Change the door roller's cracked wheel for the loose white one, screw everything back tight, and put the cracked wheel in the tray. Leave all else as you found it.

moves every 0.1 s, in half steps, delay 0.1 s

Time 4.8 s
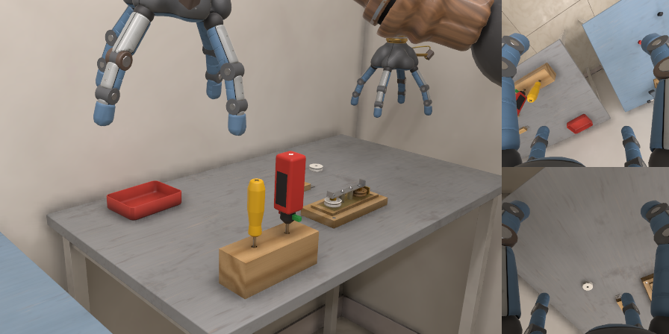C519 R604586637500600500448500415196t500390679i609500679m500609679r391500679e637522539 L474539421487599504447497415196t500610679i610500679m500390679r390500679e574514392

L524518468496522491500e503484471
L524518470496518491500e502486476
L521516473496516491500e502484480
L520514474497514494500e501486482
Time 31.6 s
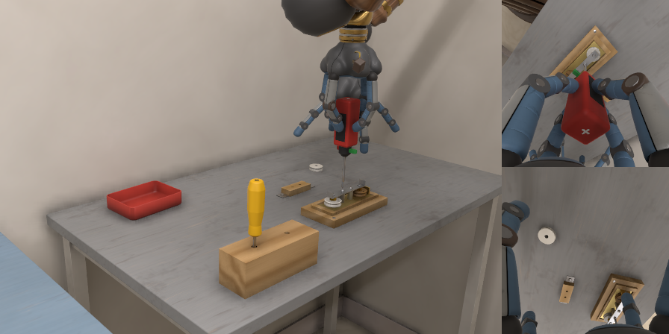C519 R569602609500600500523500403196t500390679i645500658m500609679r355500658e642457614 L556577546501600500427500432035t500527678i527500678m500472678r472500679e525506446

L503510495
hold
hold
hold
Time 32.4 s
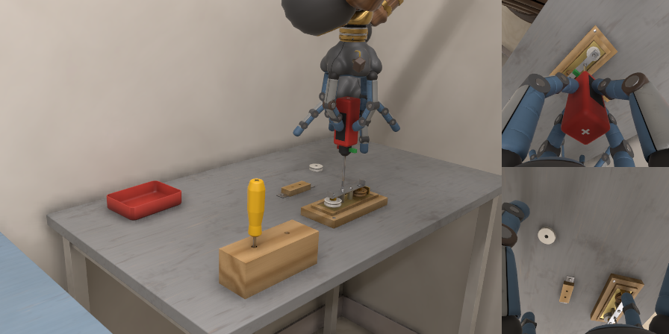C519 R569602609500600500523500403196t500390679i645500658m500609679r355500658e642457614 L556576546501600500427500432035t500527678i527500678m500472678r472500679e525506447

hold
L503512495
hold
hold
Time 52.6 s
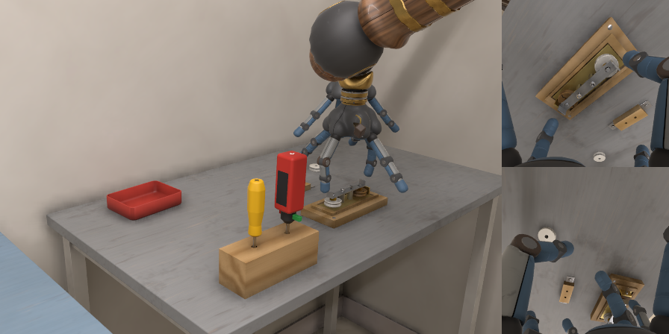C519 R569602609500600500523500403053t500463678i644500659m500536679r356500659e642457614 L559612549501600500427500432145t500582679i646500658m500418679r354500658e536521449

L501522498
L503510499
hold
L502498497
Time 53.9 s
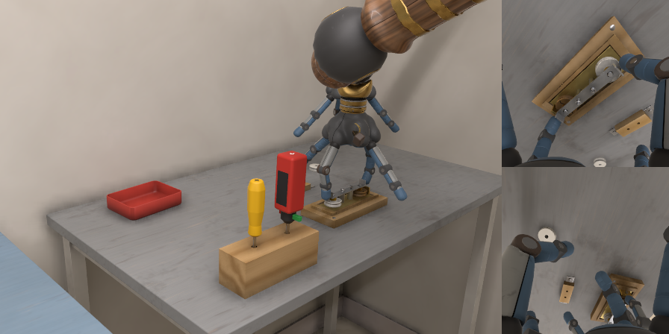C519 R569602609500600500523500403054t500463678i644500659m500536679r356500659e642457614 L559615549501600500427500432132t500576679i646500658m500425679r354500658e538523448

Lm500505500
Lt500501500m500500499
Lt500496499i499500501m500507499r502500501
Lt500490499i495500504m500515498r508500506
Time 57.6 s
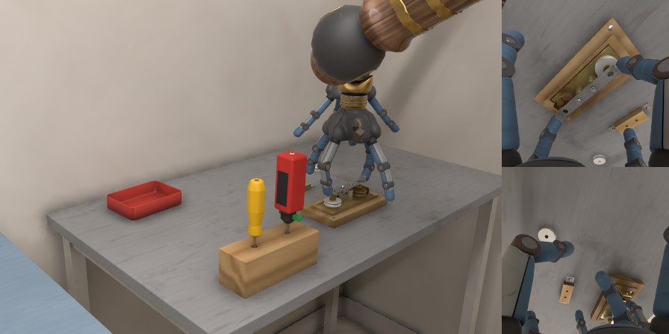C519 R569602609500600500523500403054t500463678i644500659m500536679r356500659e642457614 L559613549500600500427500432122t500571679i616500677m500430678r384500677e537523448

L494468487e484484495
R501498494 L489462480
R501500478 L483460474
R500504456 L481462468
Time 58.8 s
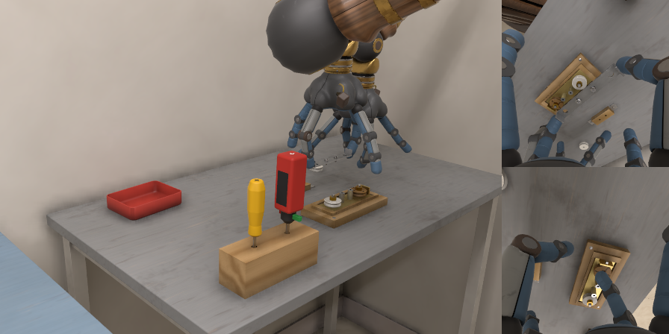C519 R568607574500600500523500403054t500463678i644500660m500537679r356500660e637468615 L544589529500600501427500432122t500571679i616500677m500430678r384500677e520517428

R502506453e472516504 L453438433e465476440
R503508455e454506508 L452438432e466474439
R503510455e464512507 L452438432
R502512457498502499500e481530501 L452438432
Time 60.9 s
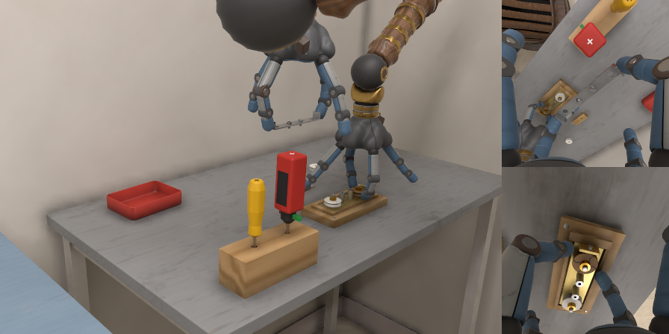C519 R569620557500600500523500403054t500463678i644500660m500537679r356500660e628486614 L522562499500600500427500432122t500571679i616500677m500430678r384500677e505506397

hold
Rt500502500i502500498m500498500r498500498
Rt500504500m500495500
hold
Rt500504500i503500497m500495500r497500497
Rt500504500m500495500
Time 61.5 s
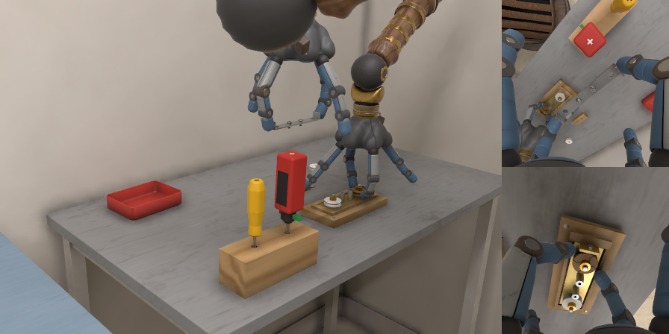C519 R568620557500600500523500403047t500467678i642500661m500533679r358500661e628486614 L522562499500600500427500432122t500571679i616500677m500430678r384500677e505506397

Rt500504500m500495500
Rt500504500m500495500
Rt500504501m500495500
Rt500502499m500496498
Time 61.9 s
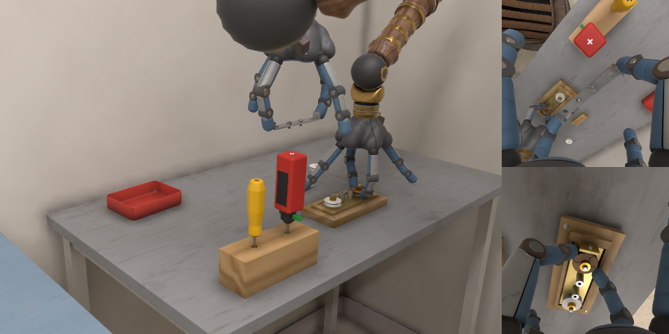C519 R569620557500600500523500403038t500471679i642500661m500528679r358500661e628486614 L522562499500600500427500432122t500571679i616500677m500430678r384500677e505506397

Rt500504497i501500499m500492495r499500499
Rt500507495i496500503m500488493r504500503
Ri493500505m500489495r507500505
Rt500508497i493500505r507500505
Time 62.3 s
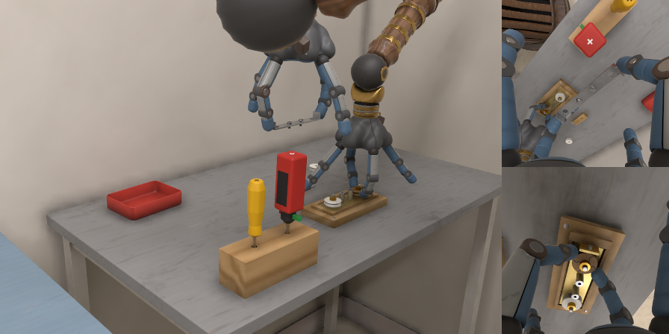C519 R569620557500600500523500403036t500471678i639500664m500526678r361500664e628486614 L522562499500600500427500432122t500571679i616500677m500430678r384500677e505506397

Ri496500503r504500503
Rt500507497
hold
R501492498i500500499r500500499
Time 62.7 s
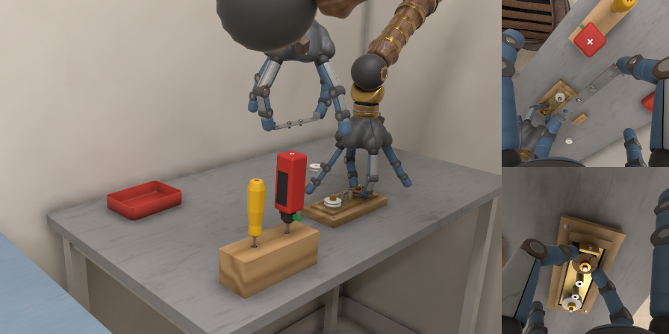C519 R568620557500600500523500403035t500472678i629500671m500527678r371500671e628486614 L522562499500600500427500432122t500571679i616500677m500430678r384500677e505506397

R501488498
R501482498
R504478498
R504476498
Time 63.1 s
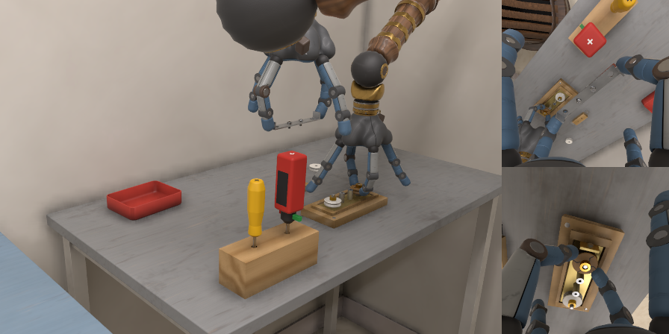C519 R568618557500600500523500403035t500472678i624500674m500527678r376500674e628485615 L522562499500600500427500432122t500571679i616500677m500430678r384500677e505506397

R501474498
R501468498
R499464497
R488468497e492484502
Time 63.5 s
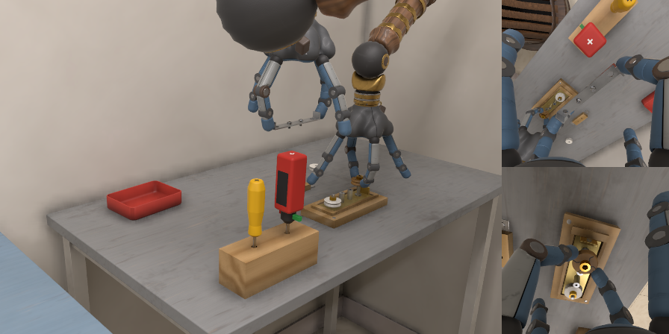C519 R568612557500600500523500403035t500472678i623500675m500527678r377500675e629480615 L522562499500600500427500432122t500571679i616500677m500430678r384500677e505506397

R475476495500502500500e482494503
R465486496
R461492496500502500500
R459496495500502500500
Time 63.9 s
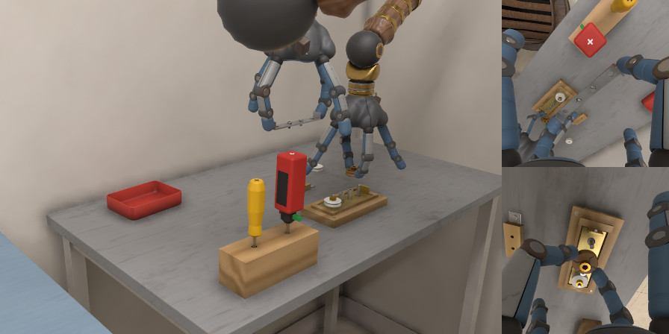C519 R563607557500600500522500402035t500472678i623500675m500527678r377500675e625478616 L523562499500600500427500432122t500571679i616500677m500430678r384500677e505506397

R462498494500502500500
R461498496502502501500
R459500495502502501500
R450502494500504500500
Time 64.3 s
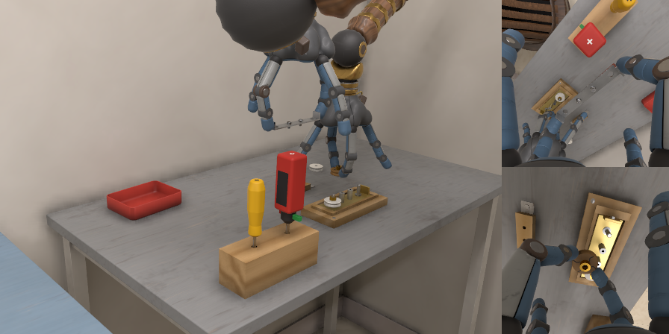C519 R554607556500600500520500402035t500472678i623500675m500527678r377500675e617479617 L522562499500600500427500432122t500571679i616500677m500430678r384500677e505506397

R439502494500504500500
R418502494499504502500
R403504492501506503500
R397504490502506501500
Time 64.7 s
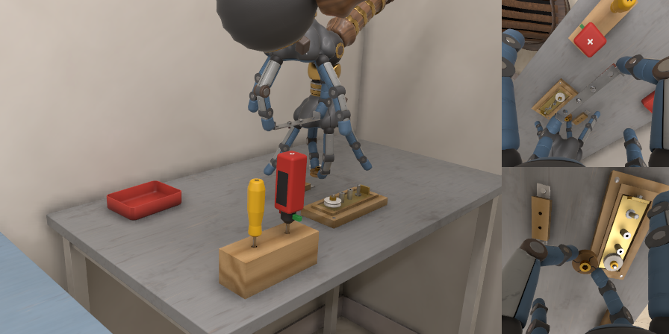C519 R540608555500600500517500402035t500472678i623500675m500527678r377500675e605483616 L522562499500600500427500432122t500571679i616500677m500430678r384500677e505506397

R397504490500506500500
R397504490499506502500
R397504490501506503500
R397504490502506501500
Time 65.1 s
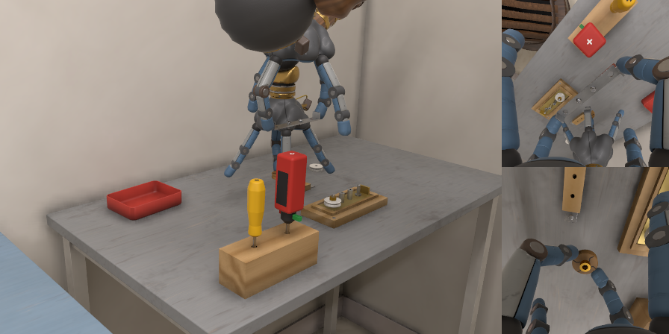C519 R517609554501600500513499401035t500472678i623500675m500527678r377500675e587488612 L522562499500600500427500432122t500571679i616500677m500430678r384500677e505506397

R396504492502506501500
R396504492501504503500
R397504490501504503500
R397502490501506503500e421516456
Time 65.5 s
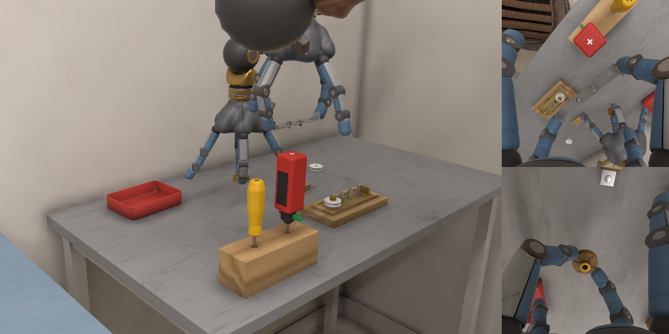C519 R493611552501600500508500400035t500472678i623500675m500527678r377500675e569492605 L522562499500600500427500432122t500571679i616500677m500430678r384500677e505506397

R397504490501506503500e422514452
R398502491501506503500e424514448
R403502492501506503500
R416502493501504503500
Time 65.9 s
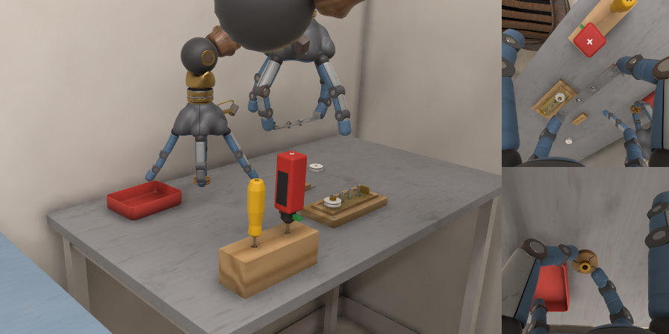C519 R470612551501600499504499400035t500472678i623500675m500527678r377500675e553495595 L522562499500600500427500432122t500571679i616500677m500430678r384500677e505506397

R434502494501504503500
R448500497502504504500
R458500496
R461502496502502501500e462506462
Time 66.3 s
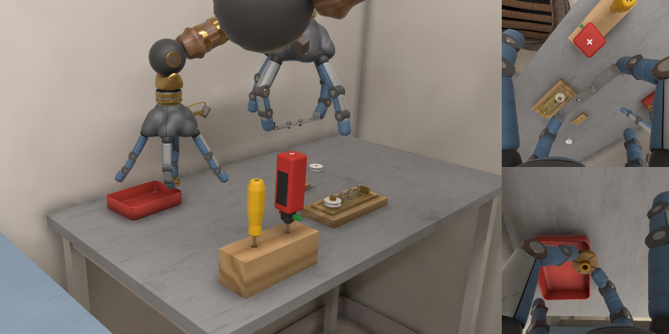C519 R454613550501600500501500400035t500472678i623500675m500527678r377500675e542498586 L522562499500600500427500432122t500571679i616500677m500430678r384500677e505506397

R461504496e461506459
R459504495501502503500
R462508494
R469512498502502501500
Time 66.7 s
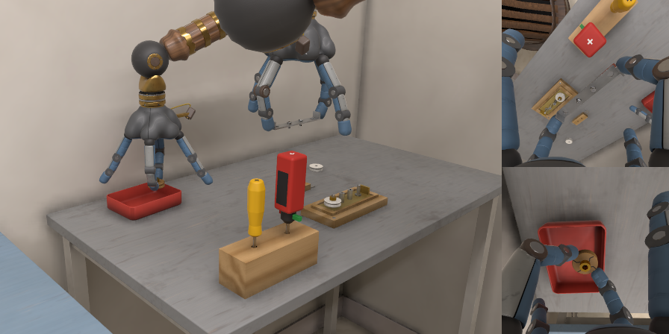C519 R445615549500600500499500400035t500472678i623500675m500527678r377500675e535499579 L522562499500600500427500432122t500571679i616500677m500430678r384500677e505506397

R479514497
R490508497
hold
hold
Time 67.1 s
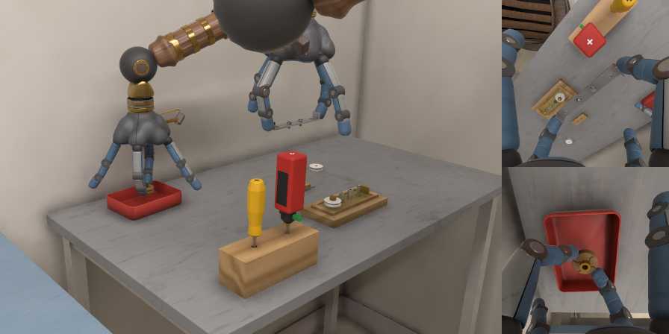C519 R439618549501600500498500400035t500472678i623500675m500527678r377500675e531502573 L522562499500600500427500432122t500571679i616500677m500430678r384500677e505506397

hold
hold
hold
hold
R502496497
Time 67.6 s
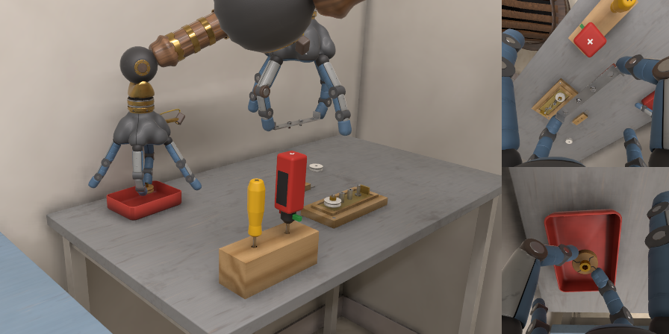C519 R439618549500600500498500400035t500472678i623500675m500527678r377500675e531502573 L522562499500600500427500432122t500571679i616500677m500430678r384500677e505506397

hold
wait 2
R504508498
R504520498
R504524498
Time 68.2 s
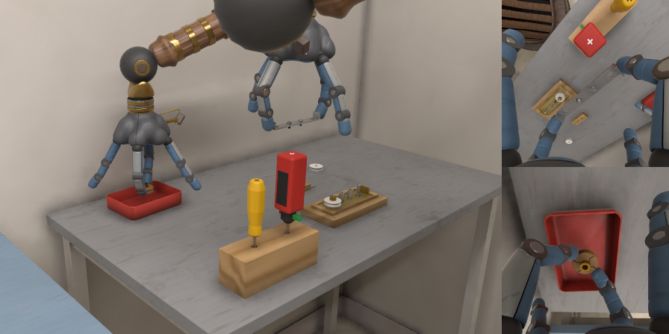C519 R439618549500600500498501400035t500472678i623500675m500527678r377500675e531503573 L522562499500600500427500432122t500571679i616500677m500430678r384500677e505506397

R503524499
R503524499
R501520498
R501508498
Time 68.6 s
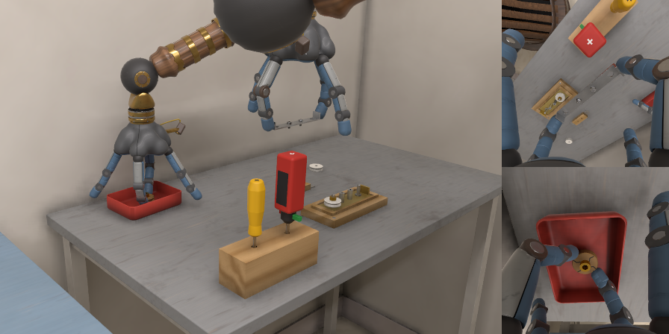C519 R439624549500600500498500400035t500472678i623500675m500527678r377500675e531507570 L522562499500600500427500432122t500571679i616500677m500430678r384500677e505506397

hold
hold
R504498498t500506498i505500497m500492497r495500497
Rt500502499i502500499m500497499r498500499e490498489
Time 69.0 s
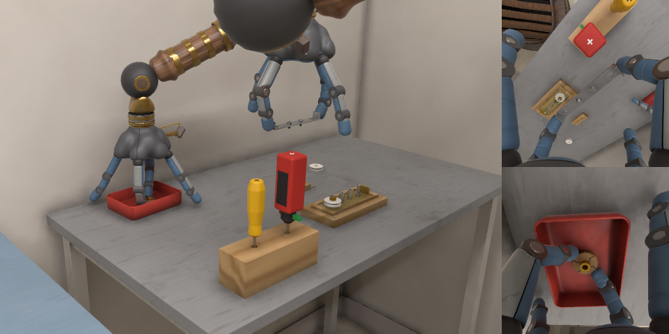C519 R439626549500600501498501400035t500472678i623500675m500527678r377500675e531507569 L522562499500600500427500432122t500571679i616500677m500430678r384500677e505506397

Rt500499500i500500501m500501500r500500501
Rt500499500i499500501m500501500
Rt500498500m500502500
Rt500498500i498500501m500502500r499500500
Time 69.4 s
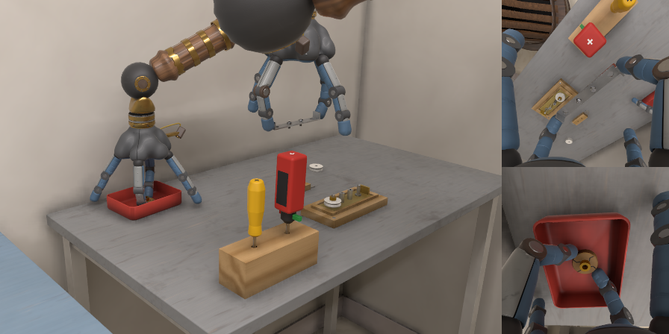C519 R439626549500600501498501400039t500470679i623500674m500529679r377500675e530507569 L522562499500600500427500432122t500571679i616500677m500430678r384500677e505506397

Rt500494500i507500495m500507500r492500495
Ri513500491m500507500r485500490
Rt500496500i518500488r488500492
Rt500498500i514500489m500503500r490500492
R503492499i510500492r493500494
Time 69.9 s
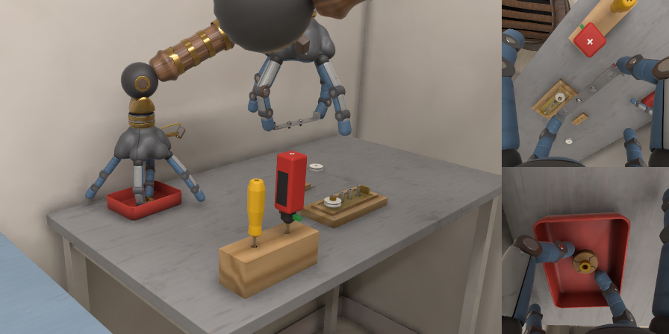C519 R439626549500600501498501400052t500464679i635500667m500535679r365500667e530507569 L522562499500600500427500432122t500571679i616500677m500430678r384500677e505506397

R501476498i506500495r495500496 Lm501521498
R503460499i504500497r494500495
R514450504
R527450513i501500499r495500496
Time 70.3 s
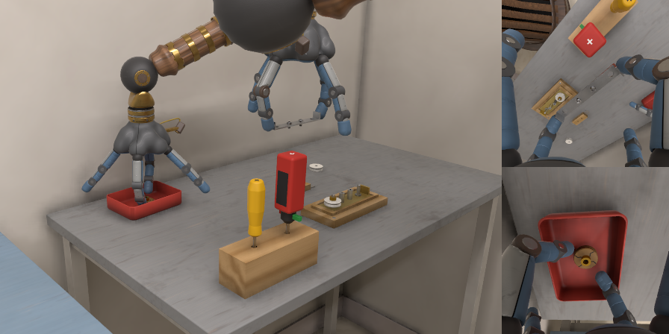C519 R439622549500600501498501400054t500463679i645500658m500537679r360500663e531504571 L522562499500600500427500432122t500571679i616500677m501429679r384500677e505506397

R540462523
R550478529r495500496e534488541
R552490533i502500498r497500497e535488539
R554494534498498499500i503500497e536492537
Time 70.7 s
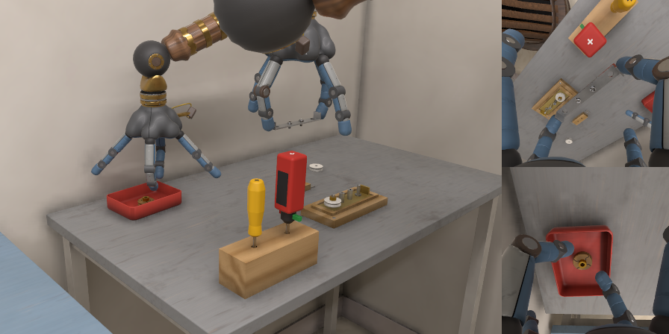C519 R447614554500600501498501400054t500463679i644500660m500537679r356500659e538499582 L523562499500600500427500432122t500571679i616500677m501429679r384500677e505506397

R564500537r498500498
R571500544r496500496
R580502549500498500500r496500496 Lm499521497
R586502555e568492547
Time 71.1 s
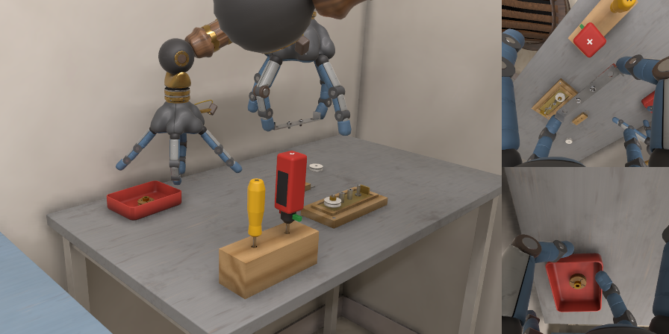C519 R460614563500600500499500400054t500463679i643500660m500537679r357500660e550497593 L522562499500600500427500432122t500571679i616500677m501429679r384500677e505506397

R589502557501498498500
R589502557499498497500r496500496
R590504555r497500497
R589504557500498500500e573490534
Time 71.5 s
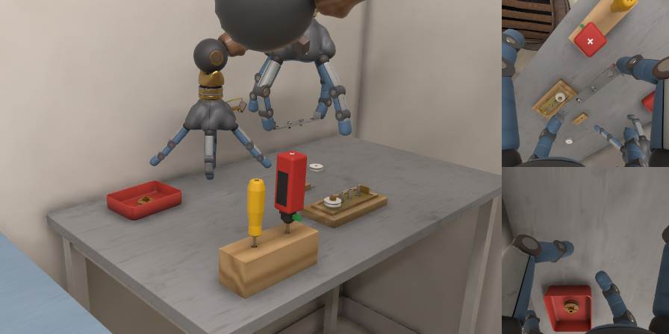C519 R479615575500600500501500400054t500463679i643500660m500537679r357500660e568495603 L523562499500600500427500432122t500571679i616500677m500429679r384500677e505506397

R590504555
R589502557501498498500
R589502557r497500497
R589504557e575486518
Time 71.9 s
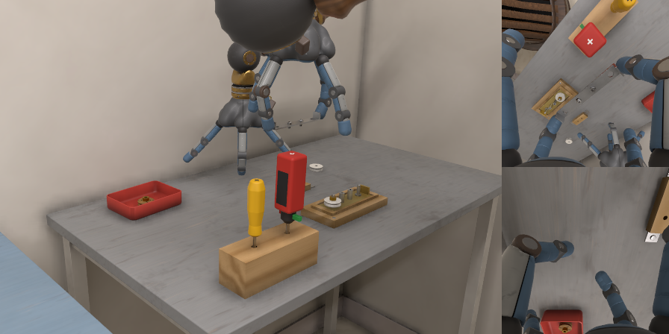C519 R498616588499600500503500400054t500463679i643500660m500537679r358500661e586492611 L522562499500600500427500432122t500571679i616500677m500429679r384500677e505506397

R590504555498498499500e574484516
R589502557r497500497
R590502555500498500500
R589502557r497500497
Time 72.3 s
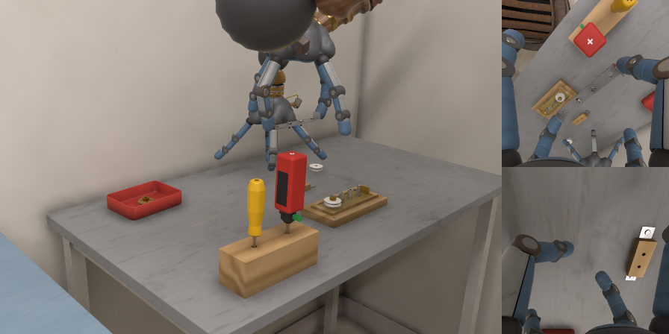C519 R518618601500600500504500400054t500463679i643500660m500537679r359500662e604489615 L522562499500600500427500432122t500571679i616500677m500429679r384500677e505506397

R589502557501498498500r497500497
R589504554r497500497e560486500
R584504551500498500500r494500494e557486498
R576502549r493500494e550488497
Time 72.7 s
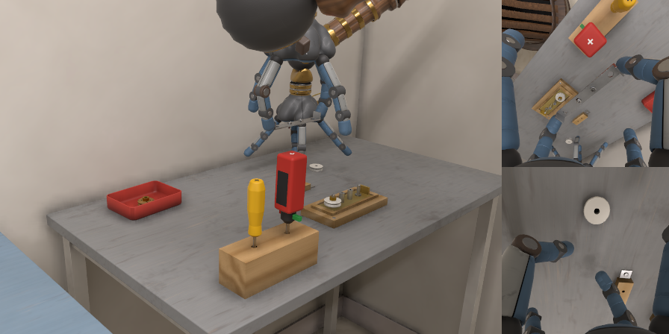C519 R537619613500600500505500400054t500463679i643500660m500537679r361500664e621486615 L523562499500600500427500432122t500571679i616500677m500429679r384500677e505506397

R558500536
R538498522r495500496
R520498509r497500497
Rr499500499
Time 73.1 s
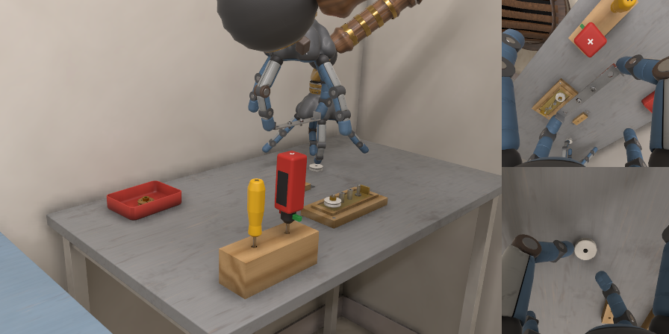C519 R550619622499600500506500400054t500463679i643500660m500537679r355500659e632483614 L523562499500600500427500432122t500571679i616500677m500429679r384500677e505506397

hold
hold
R501506498501498498500
R500514500
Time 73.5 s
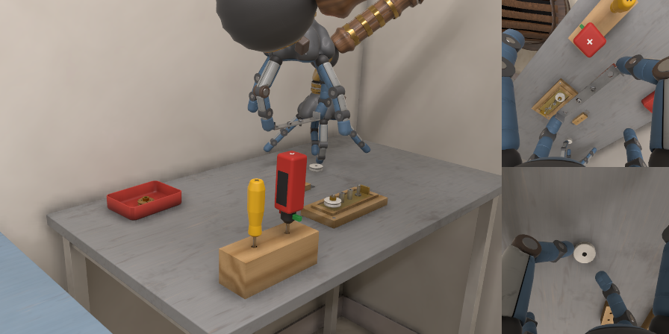C519 R551619622500600500506500400054t500463679i643500660m500537679r354500658e632483614 L522562499500600500427500432122t500571679i616500677m500429679r384500677e505506397

R498520499
R501524498
R502524497
R503520499
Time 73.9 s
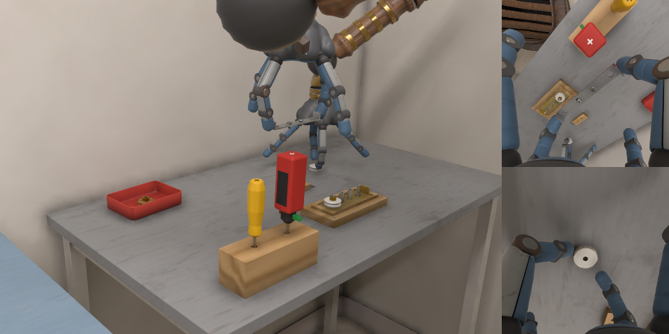C519 R550624622501600500507500400054t500463679i643500660m500537679r354500658e630486614 L522562499500600500427500432122t500571679i616500677m500429679r384500677e505506397

R501510498
hold
hold
Rt500502500i503500497m500497500
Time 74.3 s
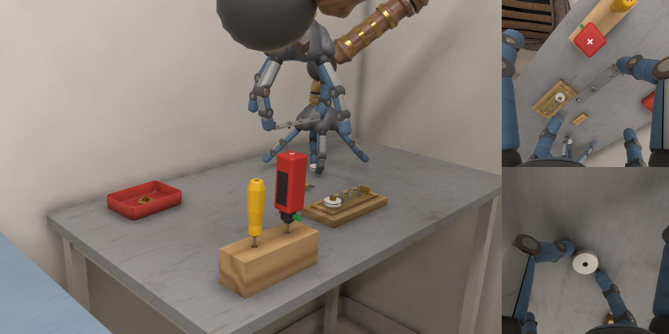C519 R550627622501600500507500400054t500463679i643500660m500537679r354500658e629489614 L522562499500600500427500432122t500571679i616500677m500429679r384500677e505506397

Rt500505500m500495500
Rm500495500
Rt500505500i503500497m500495500
Rt500505500m500495500
Rt500505500m500495500
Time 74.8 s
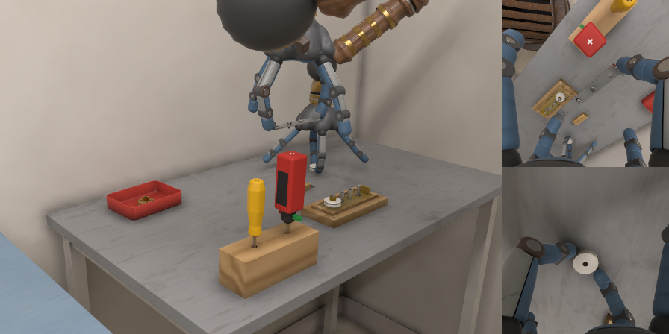C519 R550627622500600500507500400043t500469679i643500661m500532679r354500658e629489614 L522562499500600500427500432122t500571679i616500677m500429679r384500677e505506397

Rt500505500m500495500
Rt500501500m500497499
Rt500503497i502500498m500493496r503500502
Rt500507496i498500502m500488494r507500506
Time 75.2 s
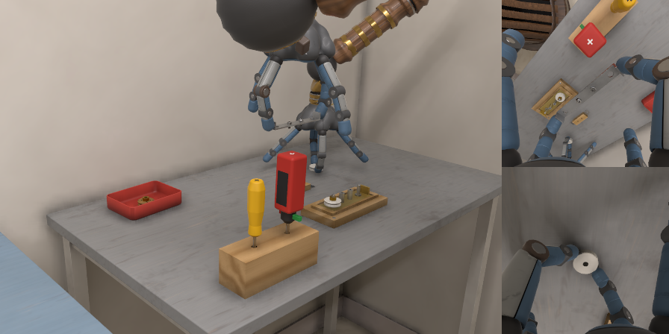C519 R550627622500600500507500400037t500472679i642500661m500528680r354500658e629488614 L522562499500600500427500432122t500571679i616500677m500429679r384500677e505506397

Rt500508496i494500505r508500506
Ri492500506r508500506
Ri492500506r508500506
Ri494500504r508500505
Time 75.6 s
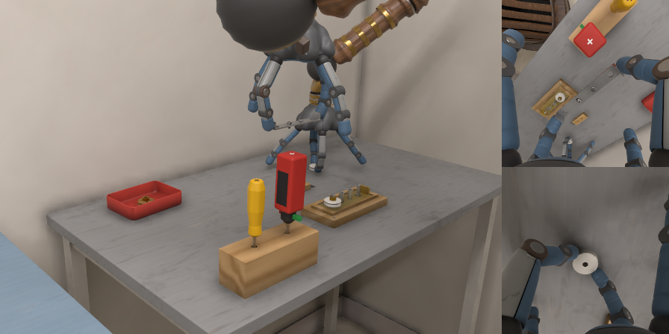C519 R550627622500600500507500400035t500472678i635500667m500527678r364500665e629489614 L522562499500600500427500432122t500571679i616500677m500429679r384500677e505506397

Ri495500503r508500505
Ri495500503r508500505
R501490498i494500503r508500505
R502482497i494500503r509500505
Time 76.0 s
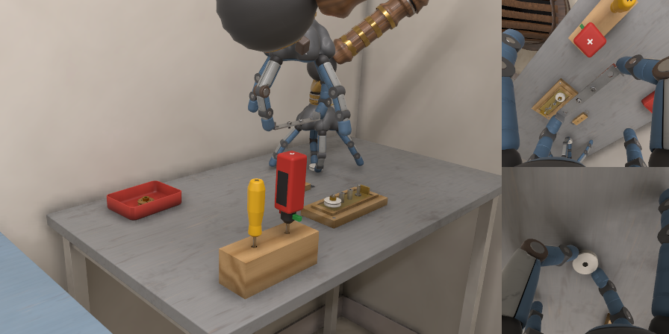C519 R550627622501600500507500400035t500472678i628500671m500527678r373500671e629489614 L522562499500600500427500432122t500571679i616500677m500429679r384500677e505506397

R506474485500498500500i494500503r508500504
R509472473i494500503r506500503
R511474465500498500500
R513480461500498500500i495500502r503500501
